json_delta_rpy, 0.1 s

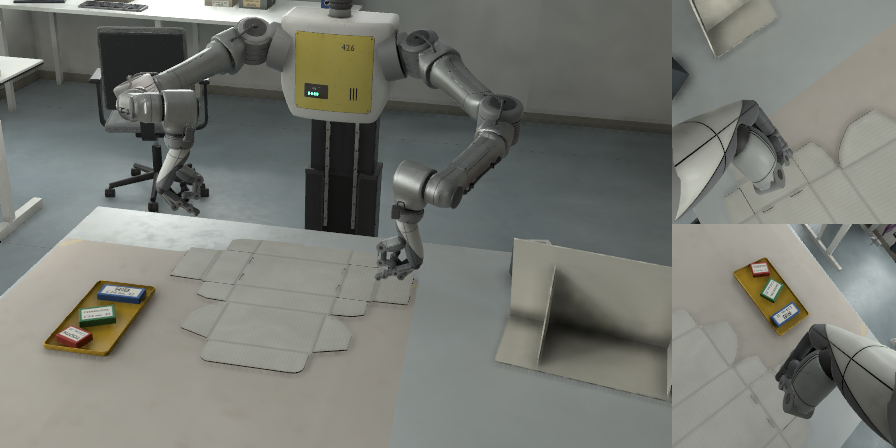R 685 -202 189, -12 55 -83, 34 -76 -55, 0, tips 23 48 87, 19 52 135, 6 47 80, -11 44 71. L 705 228 90, 0 -67 -74, 0 -74 67, 0, tips 22 -48 87, 19 -51 134, 6 -47 80, -11 -43 71. Base. Camera 2270 403 975, -89 -16 -44, -19 98 3

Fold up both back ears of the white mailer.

{"right": {"position": {"x": 4.2, "y": -1.7, "z": -10.3}, "rotation": {"roll": 1.5, "pitch": 1.5, "yaw": -3.6}}, "left": {"position": {"x": 0.2, "y": 0.0, "z": -3.9}}}
